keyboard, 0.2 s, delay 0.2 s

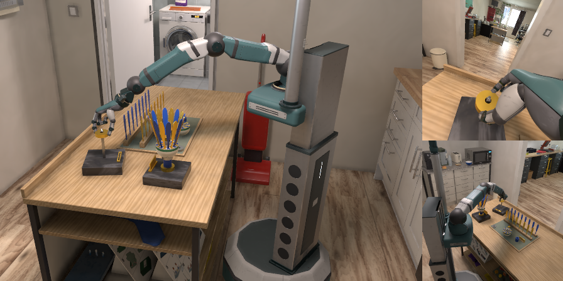R -426 721 1507, -13 91 -40, -95 0 30, 31, tips 15 14 124, 15 76 125, 6 45 63. Base. Camera 882, 1 45 90, 100 -3 0

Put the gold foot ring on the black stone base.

> f26 x15
